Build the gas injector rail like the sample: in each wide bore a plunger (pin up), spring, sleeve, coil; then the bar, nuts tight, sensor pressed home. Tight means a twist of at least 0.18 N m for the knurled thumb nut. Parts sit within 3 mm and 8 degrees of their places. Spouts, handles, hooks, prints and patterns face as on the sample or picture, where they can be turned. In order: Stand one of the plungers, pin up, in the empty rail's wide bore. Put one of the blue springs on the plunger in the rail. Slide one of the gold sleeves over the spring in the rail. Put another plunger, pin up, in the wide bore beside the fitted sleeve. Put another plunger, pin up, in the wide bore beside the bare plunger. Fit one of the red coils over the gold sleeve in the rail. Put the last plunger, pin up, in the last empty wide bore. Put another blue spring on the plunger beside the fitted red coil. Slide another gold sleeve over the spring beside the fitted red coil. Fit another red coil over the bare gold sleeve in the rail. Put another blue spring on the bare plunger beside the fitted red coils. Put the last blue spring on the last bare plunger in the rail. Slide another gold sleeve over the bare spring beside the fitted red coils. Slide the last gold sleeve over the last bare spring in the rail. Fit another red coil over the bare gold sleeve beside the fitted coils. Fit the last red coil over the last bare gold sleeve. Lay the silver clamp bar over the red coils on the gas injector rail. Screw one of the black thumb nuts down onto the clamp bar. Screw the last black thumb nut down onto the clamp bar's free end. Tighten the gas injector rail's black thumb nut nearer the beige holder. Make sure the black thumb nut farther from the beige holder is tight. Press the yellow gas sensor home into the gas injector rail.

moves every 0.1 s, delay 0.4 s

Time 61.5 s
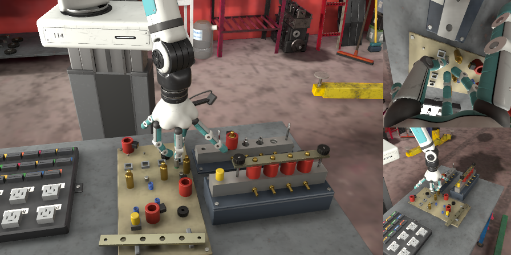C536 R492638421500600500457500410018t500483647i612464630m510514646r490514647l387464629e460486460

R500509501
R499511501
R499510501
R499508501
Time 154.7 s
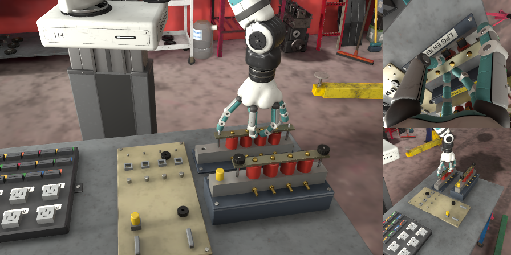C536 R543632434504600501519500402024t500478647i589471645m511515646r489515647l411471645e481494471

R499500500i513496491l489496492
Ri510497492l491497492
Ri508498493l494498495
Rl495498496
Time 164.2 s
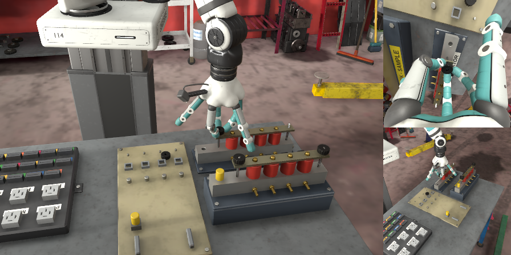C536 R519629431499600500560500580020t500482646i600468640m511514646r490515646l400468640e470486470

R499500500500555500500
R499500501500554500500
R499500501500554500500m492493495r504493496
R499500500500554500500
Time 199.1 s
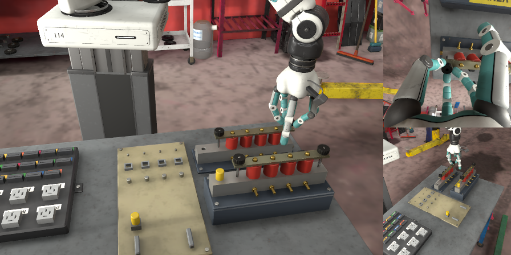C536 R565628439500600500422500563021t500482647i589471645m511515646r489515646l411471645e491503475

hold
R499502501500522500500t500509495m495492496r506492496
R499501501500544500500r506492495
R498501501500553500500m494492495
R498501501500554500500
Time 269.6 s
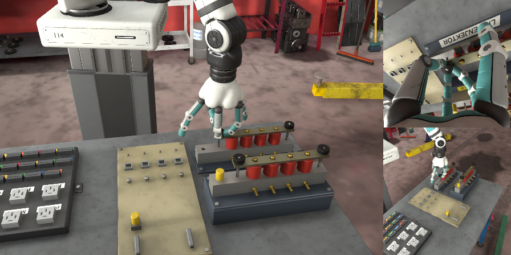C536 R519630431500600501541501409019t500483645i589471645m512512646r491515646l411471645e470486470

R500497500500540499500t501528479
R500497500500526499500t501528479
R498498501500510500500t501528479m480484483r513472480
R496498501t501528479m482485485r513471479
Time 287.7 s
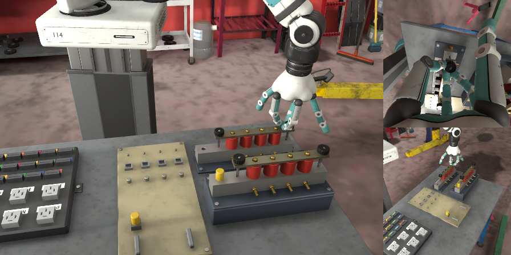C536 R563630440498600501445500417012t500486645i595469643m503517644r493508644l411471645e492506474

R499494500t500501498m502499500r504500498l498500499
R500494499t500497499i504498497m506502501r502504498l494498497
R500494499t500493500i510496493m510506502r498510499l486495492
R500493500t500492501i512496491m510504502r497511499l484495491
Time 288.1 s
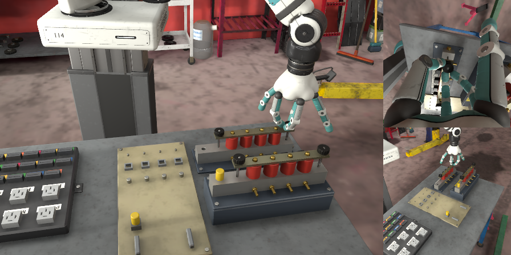C536 R564629439500600500444500417021t500482646i595469643m503520644r487510647l411471645e492504475

R500492500t500496501i511496491m506501501r496507501l488496492
R500491500i508498493m503498501l491497492
R499491500i507498494r499500501l496499496
R499494501i504499497l492497493
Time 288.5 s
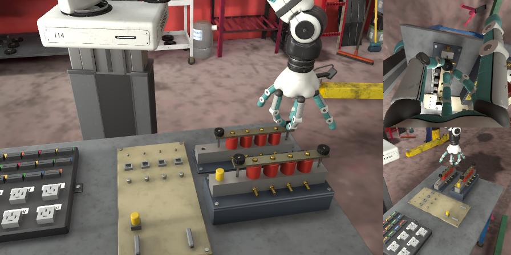C536 R564628439501600500444500417030t500477646i602467639m511522646r487517645l401468640e491503475

Ri504499496
hold
Rl497499497
Rt500501500m499498499l499500499
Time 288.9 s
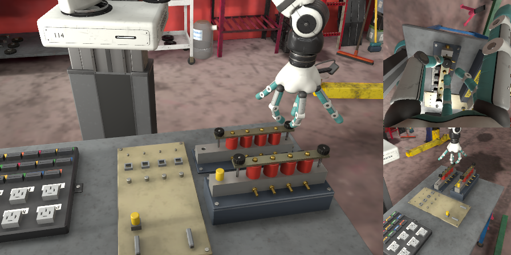C536 R565624439501600500444500417037t500474646i610464632m515522647r484522646l394465635e490502475

R498495500t500504500m497495499r502497500
R496490499500499500500t500504500m497496500
R489482495500495500500t500504500m497497500r503496500
R480477489500489500500t500503500m498498500r503496500
R468479479500482500500t500503499i499500501m498497499r502498499
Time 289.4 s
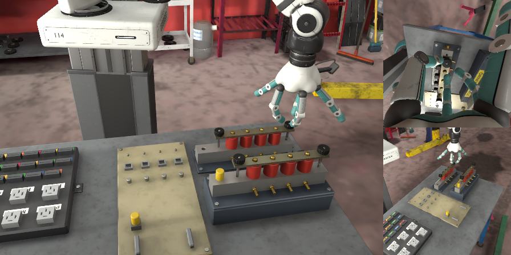C536 R565624439501600500444500417036t500474646i613464629m515521647r485521646l388464630e490501475

R458486472500476500500t500512494i496501504m493490495r506491495l501500500
R452493468500472501500t500501500i500499500m500499500r501499500l498499498
R450497467500470501500t500506497i497501502m497495497r504495497l499500499
R449499466499470500500t500494503i501500498m503504502r498503502l496499496
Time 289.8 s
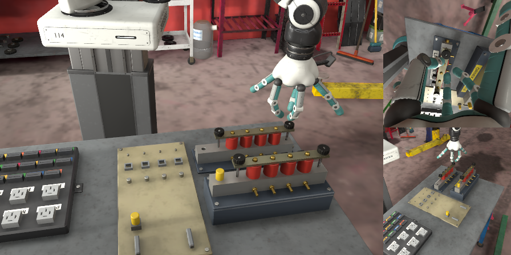C536 R561618436501600500451500413026t500479646i613464629m512517646r487517646l389464631e485496475

R449499466499470500500i502500498r498503502l496499496
R449499467499470501500t500495503m503504503l496499496
R450499467500470501500
R450500467500470501500
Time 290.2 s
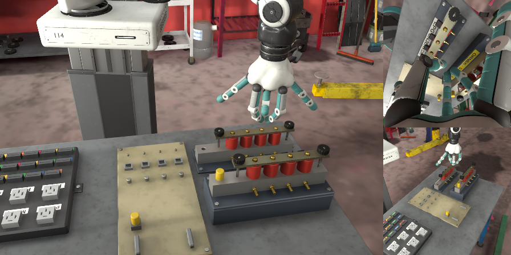C536 R542614423500600501488501401014t500485644i611464631m509512644r491513644l390464632e475490470

R450499467499470500500
R449499467499470500500
R449501467499470500500
R450509467499470501500
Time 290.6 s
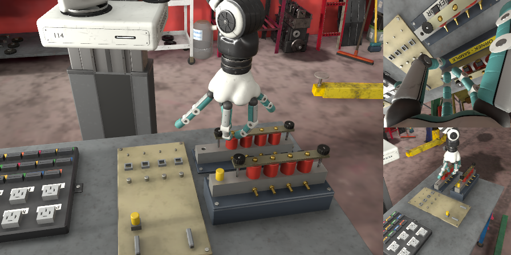C536 R520614407500600500532500405022t500481647i613464629m511515647r489515646l390464632e465486464

R450517467499471501500
R451528468500471501500
R454536471500473501500
R464537477499478500500
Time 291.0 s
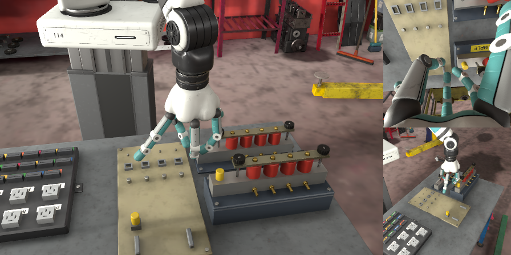C536 R499615392501600500570499428023t500481647i613464629m512516647r489516646l390465632e456486458

R475532484499485500500
R487521493499492500500
R495510498
R499502501
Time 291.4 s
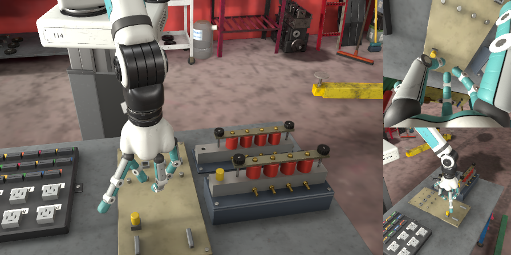C536 R481624380500600501591500459023t500481647i613464629m512516647r489516646l390465632e450493446

hold
hold
hold
R499504502
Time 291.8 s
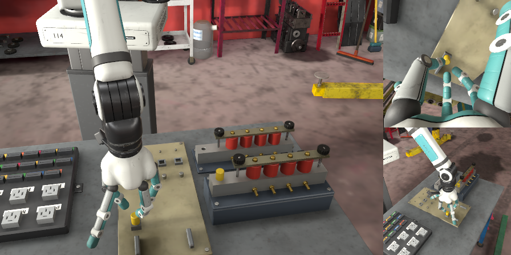C536 R472636373501600500597499477023t500481647i613464629m512516647r489516646l390465632e448500440

R499510502500499501500
R498512502
R499509502
R499507502
R499506501t500502500m498498500r500499501l497499497
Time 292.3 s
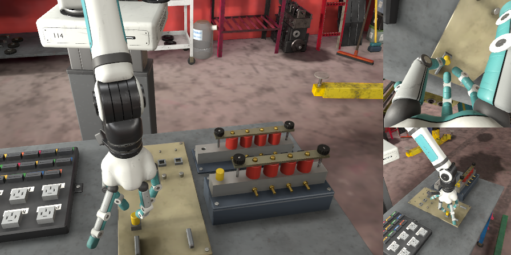C536 R472637373501600500597499477023t500481647i613464629m512516647r489516646l390465632e448500440

R499505501t500505500m496495500r502496501
R499503501t500505500r503496500
Rt500505500m496495499r504495499
Rt500501499m499498499r502498499
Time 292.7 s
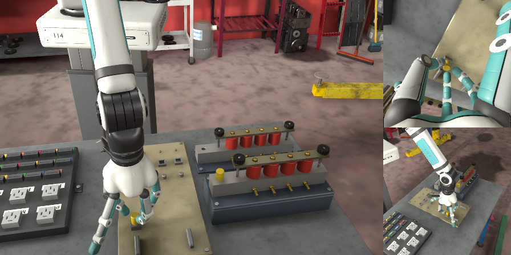C536 R472642374500600500597500477023t500481647i613464629m512516647r489516646l390465632e449503438

Rt500510494i497501503m494492495r506492495l499499499
Rt500519488i495501504m489486489r511486489l501500501
Rt500524483i494502505m486481485r514481485l504501504
R499496501i494502505l507502505
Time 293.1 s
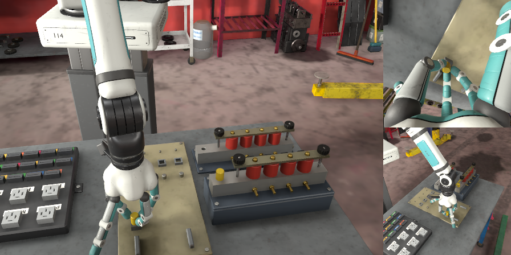C536 R472644374500600500597500477015t500485647i613464629m509512648r490513647l390464632e449504437

R499492501i494502505l507502505
R499483501i494502505l506502505
R500473502500499500500t500522485i494502504l506502504
R504464508500492500500i494502504m486482485l506502504
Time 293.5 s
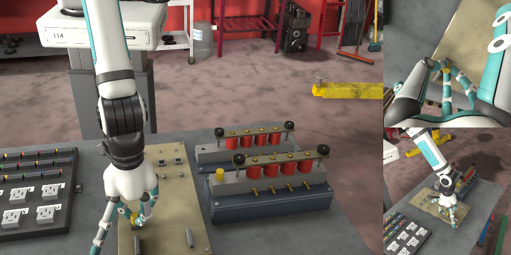C536 R472644374500600500597500477011t500487646i609465632m508510647r491512647l391465633e449504437

R510459517500484500500i493502504
R519456529500473500500i493502504l504502502
R526456539500462500500i493502504
R531457545500455500500i494502503l504501502
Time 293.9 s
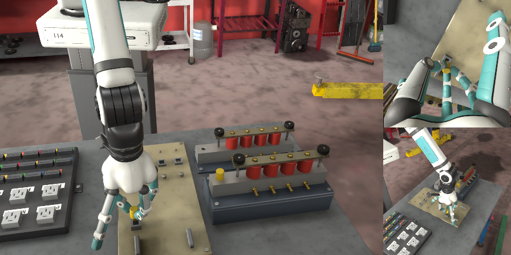C536 R472637374500600500598500478011t500487645i602467638m508510646r491512647l400467639e448500440

R532460547501453500500l504501502
R532468548501452500500
R532479548501452500500
R532494549501452500500r514481485l502501501
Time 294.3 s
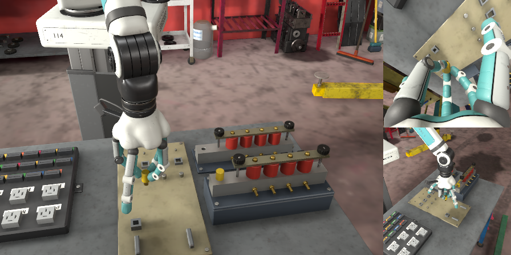C536 R480620385500600499599500516011t500487645i594470643m508510646r491512647l406470643e449486453

R532508548501453500500
R530523545501456500500
R526533539500461500500
R518539528500472499500
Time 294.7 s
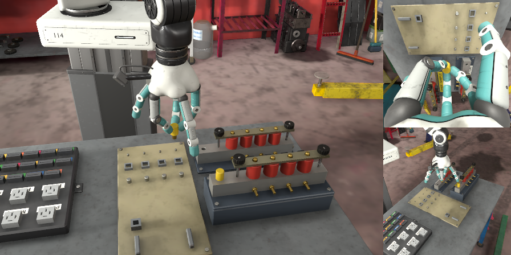C536 R493606405500600499564501576011t500487645i590471645m508510646r491512647l409470645e450476469

R510540517500483499500
R503536508
R501530503500498499500
R499519500
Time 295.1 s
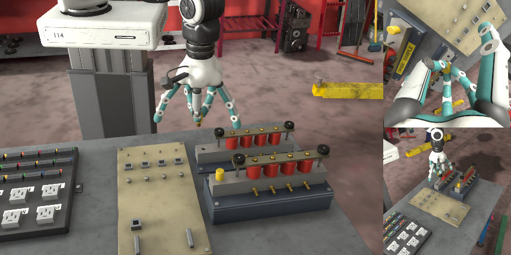C536 R506615424499600500505500600011t500487645i590471645m508510646r491512647l410471645e458477474

R499509500
R499502501500501500500
hold
hold
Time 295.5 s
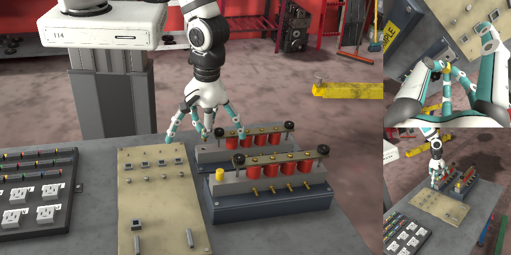C536 R509630429499600500489500599011t500487645i590471645m508510646r491512647l410471645e466484469

hold
R498500501
R498502501
R498502501m485483485
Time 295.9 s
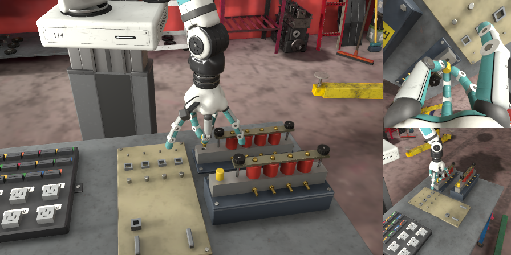C536 R509633429500600500490500599011t500487645i590471645m508510646r491512647l410471645e467486467

R498501501
hold
hold
hold
R500501501
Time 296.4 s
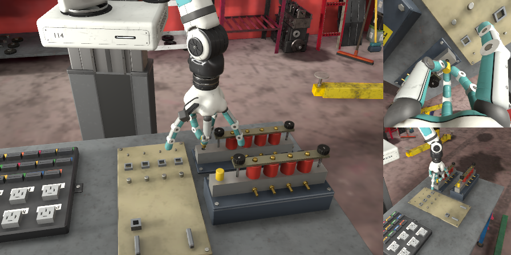C536 R509634429499600500490500599011t500487645i590471645m507510646r491512647l410471645e468486467

R500503501
R499505501
R499506501
R499505501
R499505501
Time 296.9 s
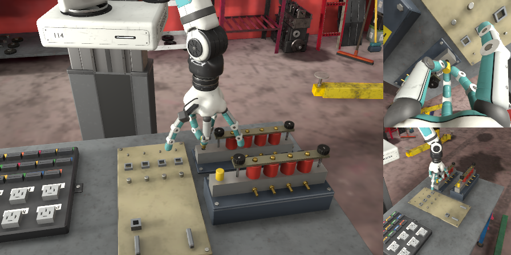C536 R509635429500600500490500599011t500487645i590471645m507511646r491512647l410471645e468486467

R499503500
R499502500
Rt500521486r515481484
hold
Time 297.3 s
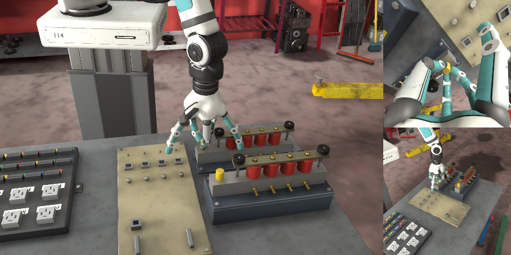C536 R509637429499600500490500599011t500487645i590471645m507511646r491512647l410471645e469488466

hold
R499503501t500526481m483478480r517477480
R499505501t500527480m482478479r518476479
R500506501t500528479m482478479
R500507500r518477479
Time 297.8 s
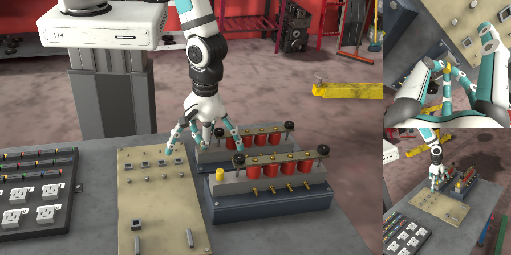C536 R509638429500600500490500599011t500487645i590471645m507510646r491512646l410471645e470489465

R500509500
R499511501t500528478m483477480r517477480
hold
hold
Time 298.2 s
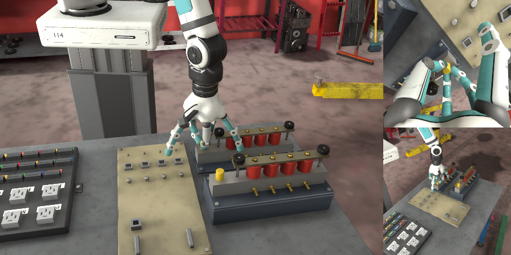C536 R509639429500600500490500599010t500487645i590471645m508510646r492511646l410471645e470489465

R499505501
R499501501
R499498501
R499497501
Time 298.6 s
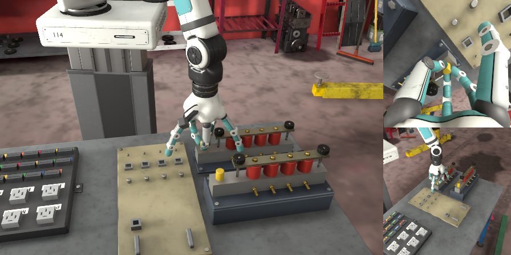C536 R509639429500600500490500599010t500488645i590471645m508510646r492512646l410471645e470489465

R499497501
hold
hold
R499499501
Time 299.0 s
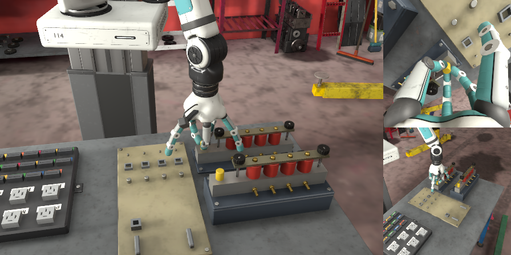C536 R509639429499600500490500599011t500487645i590471645m508510646r492512646l410471645e470489465

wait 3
Rt500518488m489485489r511485489
Rt500503498m498497498r502497498
Rt500499500m500501500r500501500
R499499501
Rt500500499m500500499r500500499
Rt500500499m500500499r500500499
Rt500498499m502502499r498502499
hold
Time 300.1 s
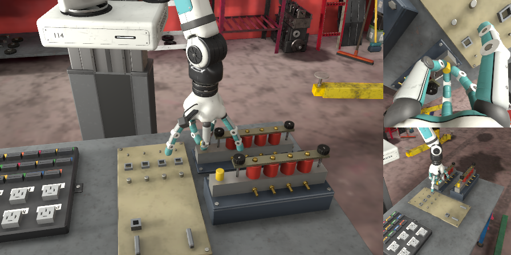C536 R509638429500600500490500599014t500485646i590471645m509511647r490513647l410471645e470489465

Rt500498500r499502500
Rt500499501i510497495m501503501l490497495
Rt500499501i516495491r500501501l486495491
Rt500499501i515495490m501502501l487496492
R499498501t500499501i510497492l489496492
R499495500i507498494l490497492
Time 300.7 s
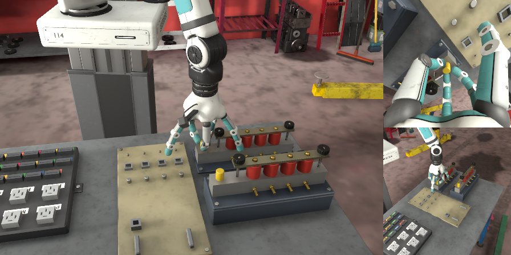C536 R509638429500600500490500599020t500482645i590471645m511513646r489515646l410471645e470489465

R500488500t500499500i509497492
R500479500l495498496
R499471501i503499497
R499464501
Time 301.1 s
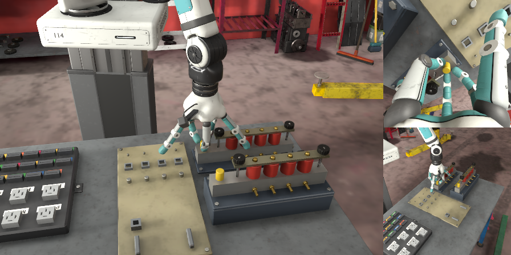C536 R509638429500600500490500599023t500481646i605466636m511515647r489516647l394466635e470488465

R499460502t500497500i501500499m502503500r498502500l499500499
R499459502t500493500i503499497m504506500r496505500
R499461501t500491500i503499497m506508500r494508500
R499465500t500490500m506509500r494509500
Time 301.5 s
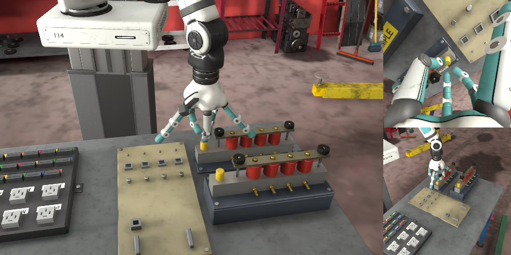C536 R509629429500600500490500599023t500480646i612464630m512516647r489516647l388464630e466484469

R499472500l498499498
R499482501
R499491501
hold
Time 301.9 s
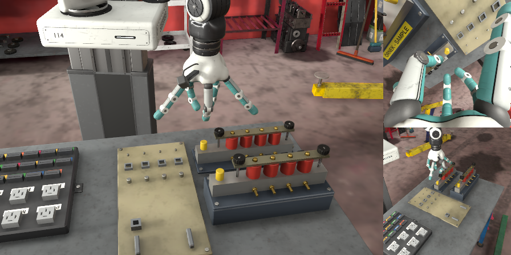C536 R509612429500600500490500599038t500472646i611464631m516522646r484522646l389464631e458476476

hold
hold
hold
hold
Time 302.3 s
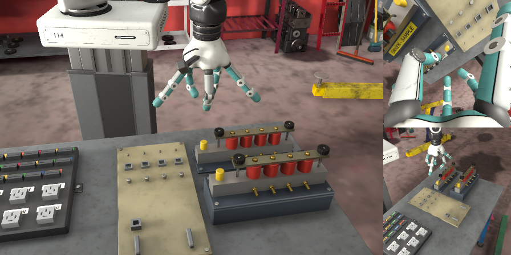C536 R509605429500600500490500599050t500467646i611464631m519527646r481527646l387463629e454473480

hold
hold
hold
hold
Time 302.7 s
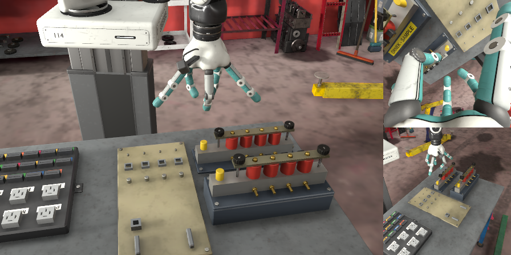C536 R509605429500600500490500599050t500467646i611464631m519527646r481527647l387463629e454473480

hold
hold
hold
hold
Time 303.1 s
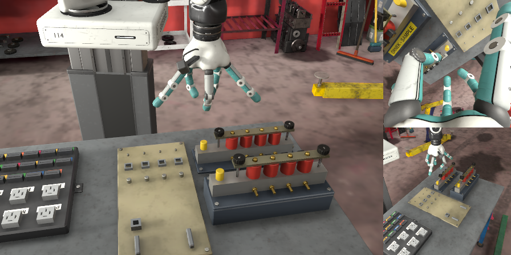C536 R509605429500600500490500599050t500467646i611464631m519527646r481527647l387463629e454473480

done
